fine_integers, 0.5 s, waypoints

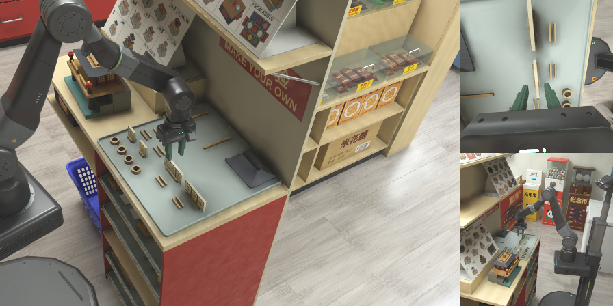R 508 -217 101, 0 0 -100, -99 17 0, 32. Base. Camera -240 -1009 1179, 57 44 -69, 70 -70 12
50822,-21734,10116,-20202,24016,24,3234,0,0,0

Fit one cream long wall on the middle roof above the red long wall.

50709,-21845,5096,-20248,24017,-41,3234,-1,-2,0
